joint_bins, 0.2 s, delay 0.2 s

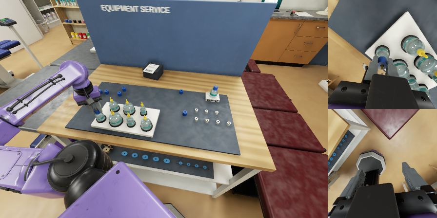R joints 136 73 66 120 -23 -127 96, 399 -303 212, 0 0 -100, -8 -100 0, 94. L joints 92 133 96 122 -47 -119 95, 215 567 101, 0 1 -100, 91 -42 0, 23. Torso joints 695. Base. Head 41 48. Camera 108 49 570, 51 44 -74, 65 -76 0

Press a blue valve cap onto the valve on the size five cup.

128 130 128 128 128 127 127 255 125 128 134 129 133 125 130 0 128 128 128 128 128 128
